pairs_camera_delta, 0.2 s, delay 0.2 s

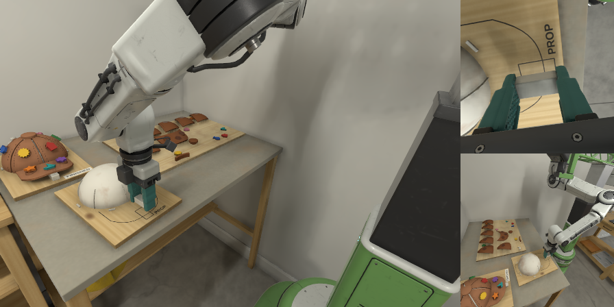R -224 120 584, -8 88 47, 83 32 -46, 43. Base. Camera 1304, 8 -88 -47

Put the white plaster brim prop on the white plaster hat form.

position x=-3 y=+25 z=+13 rotation rx=-0.1 ry=+0.0 rz=+0.0 grip=-10 | base forward=+0 left=+0 turn_left=+0.0
